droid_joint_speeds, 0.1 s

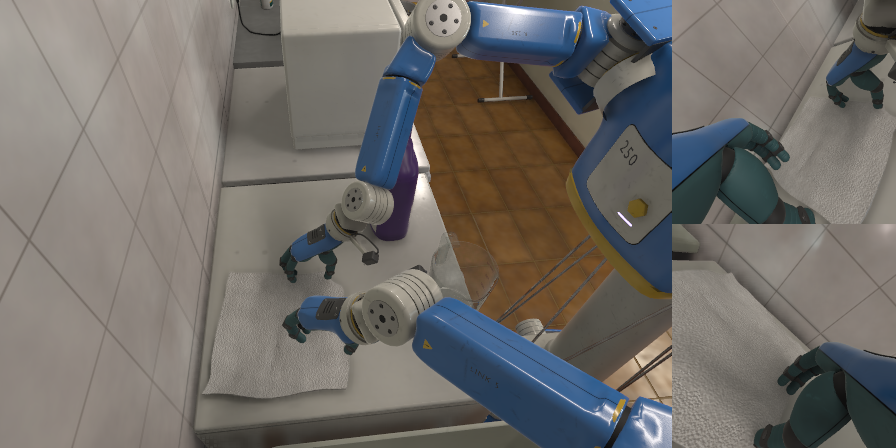R joints 98 31 -121 86 53 -43 107, 656 -55 36, 3 0 -100, 100 -5 3, 56, tips 16 12 125, 22 84 126, 4 83 126. L joints 76 63 -79 98 72 -45 33, 640 147 148, 0 0 -100, -88 47 -1, 60, tips 15 -9 124, 21 -84 125, 4 -84 125. Torso joints 653. Base. Camera 653 447 763, -7 -66 -75, -99 10 0

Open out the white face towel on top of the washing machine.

[0.00, 0.01, 0.00, 0.02, -0.01, -0.01, 0.01, 0.23, 0.000, 0.000, 0.000, 0.000, 0.000, 0.000, 0.000, 0.000, 0.000, 0.00, 0.01, 0.00, 0.02, -0.01, 0.00, 0.01, 0.38, 0.000, 0.000, 0.000, 0.000, 0.000, 0.000, 0.000, 0.000, 0.000, 0.000, 0.000, 0.000, 0.00]
